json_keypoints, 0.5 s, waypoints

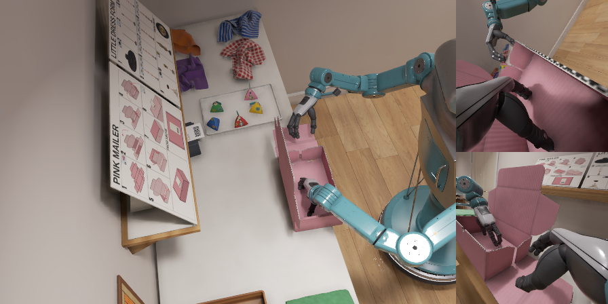R 566 -203 860, 6 59 -81, 90 32 30, 60, tips 15 10 125, 21 83 126, 4 86 125. L 615 46 794, 27 -2 -96, 0 100 -2, 96, tips 13 10 123, 20 -103 125, 4 -101 125. Base. Camera 821 822 2213, 3 -59 -80, -98 12 -12
{"right": {"points": [558.4, -273.5, 956.5, 529.7, -215.7, 847.8, 601.4, -190.4, 871.5], "thumb": [14.7, 9.9, 124.7], "index": [21.4, 82.8, 125.5], "middle": [4.2, 86.4, 125.5]}, "left": {"points": [581.7, 48.1, 909.8, 614.7, 103.9, 793.4, 614.4, -12.0, 795.4], "thumb": [13.5, 10.0, 123.5], "index": [19.8, -102.8, 125.1], "middle": [4.2, -101.4, 125.5]}, "base": [0.0, 0.0, 0.000]}

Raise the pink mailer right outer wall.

{"right": {"points": [504.4, -264.4, 969.8, 516.7, -240.9, 849.4, 550.0, -201.5, 874.0], "thumb": [15.9, 26.1, 123.6], "index": [20.3, 70.6, 124.5], "middle": [4.2, 74.9, 124.5]}, "left": {"points": [583.3, 50.0, 897.9, 615.3, 99.2, 781.6, 614.6, -2.6, 782.9], "thumb": [15.5, 2.8, 125.7], "index": [20.8, -98.7, 126.2], "middle": [4.2, -99.8, 125.4]}, "base": [0.6, 0.0, 0.000]}
